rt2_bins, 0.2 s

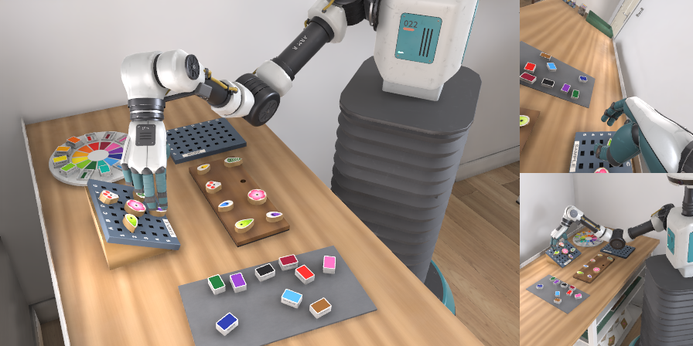R 625 -344 136, -1 0 -100, 88 47 0, 40, tips 15 19 124, 24 75 125, 7 75 125, -10 40 66, -21 39 59. Base. Camera 1202 119 703, -74 -33 -58, -42 91 1

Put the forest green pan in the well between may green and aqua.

0 132 141 128 128 128 131 147 128 128 128 128 128 128 128 128 128 128 128 128 128 128 128 128 128 128
